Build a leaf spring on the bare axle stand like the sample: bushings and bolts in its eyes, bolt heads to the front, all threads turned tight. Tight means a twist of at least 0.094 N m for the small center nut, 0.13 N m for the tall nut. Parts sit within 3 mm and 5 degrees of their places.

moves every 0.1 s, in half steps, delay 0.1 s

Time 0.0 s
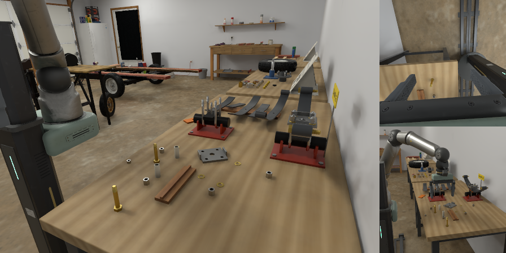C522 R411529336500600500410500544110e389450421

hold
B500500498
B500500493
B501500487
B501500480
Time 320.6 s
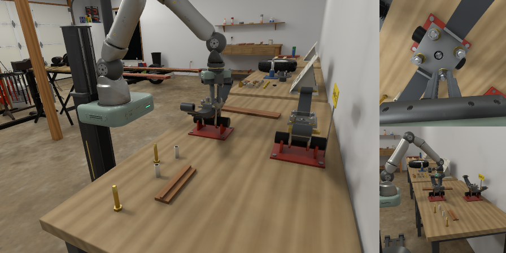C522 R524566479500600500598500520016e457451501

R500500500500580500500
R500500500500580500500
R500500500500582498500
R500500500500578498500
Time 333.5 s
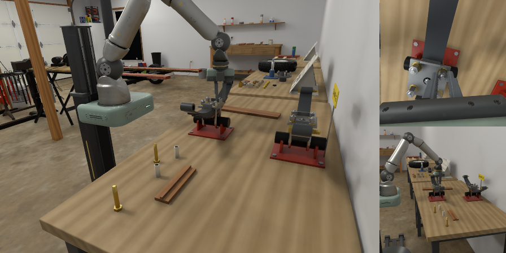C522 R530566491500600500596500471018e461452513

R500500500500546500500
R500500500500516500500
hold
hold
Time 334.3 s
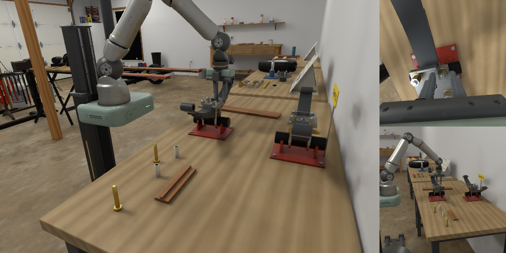C522 R530566491500600500583500444028e462452515

R500496500
R498476500
R497452495
R485428478500504500500
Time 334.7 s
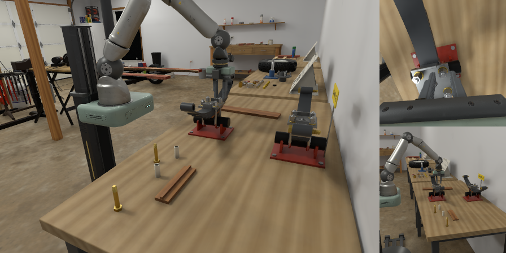C522 R530561491501600500583500445028e459451515

R472420457500510500500
R452438430500516500500
R437468406500520502500
R429490392500522502500
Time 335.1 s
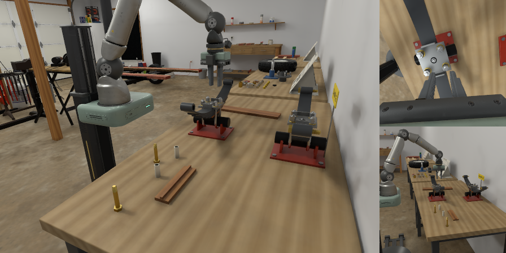C522 R520548477500600500577500436028e449445512

R428498390500522500500
R426502390500524500500
R426504390500524500500
R426504390500524500500
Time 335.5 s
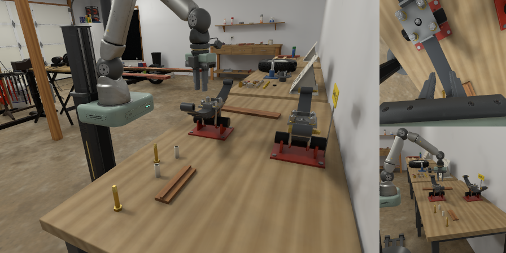C522 R506548455501600500566500425028e445444506

R426504390500524500500
R427506392500524502500
R429510392498522502500
R433522397498522500500
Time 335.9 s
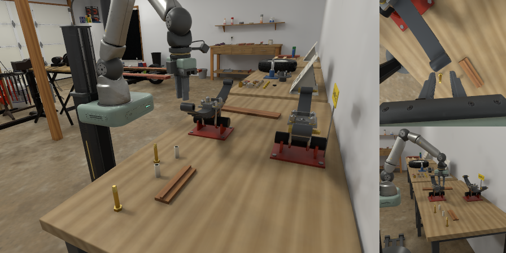C522 R488549428500600500549500413028e446446495

R436536403500520500500
R444552415500518500500
R452568428498516500500
R462582446498512500500
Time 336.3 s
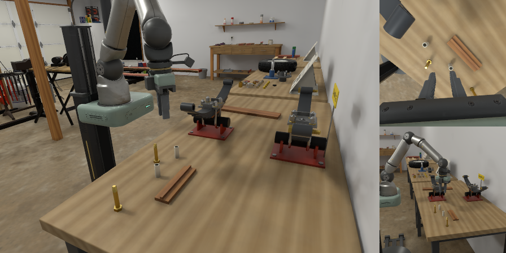C522 R475560409500600500536500407028e450453482

R472588459500508500500
R482592473500506500500
R491588482
R495574491498502500500
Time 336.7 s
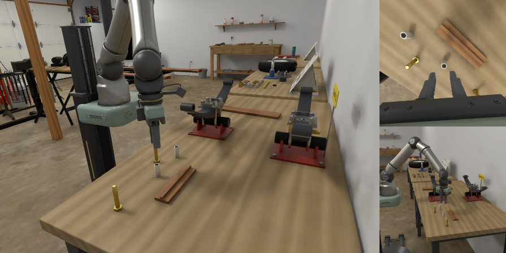C522 R470580403500600501532501405028e455463470

R497552495
R500526502
R500508500
R500500500
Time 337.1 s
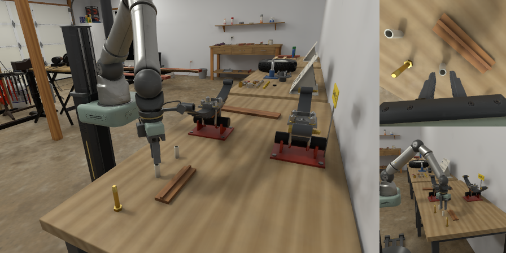C522 R470587402501600500531500405028e457467467

hold
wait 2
R500516500
R500532500
R502536500
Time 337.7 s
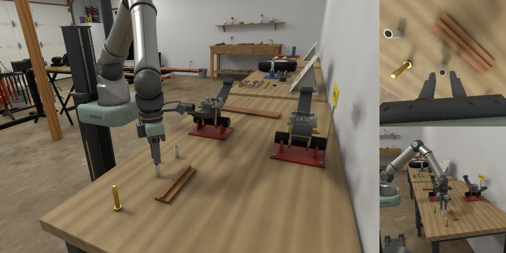C522 R470590402500600500531500405028e457469466

R502528502
R500516502
hold
hold
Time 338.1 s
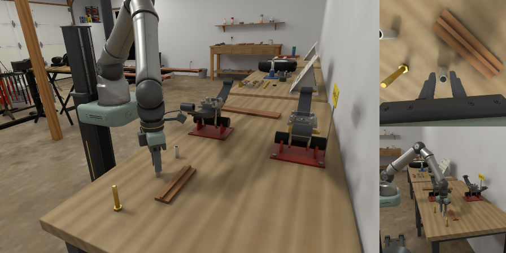C522 R470595402500600500531500405028e458471464

R500500500500500502472
hold
hold
hold
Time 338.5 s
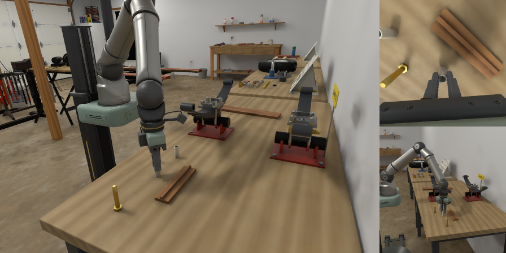C522 R470595402500600500531500405016e459471464

hold
hold
R500480498
R495458491500504498500
R482442473500516498500
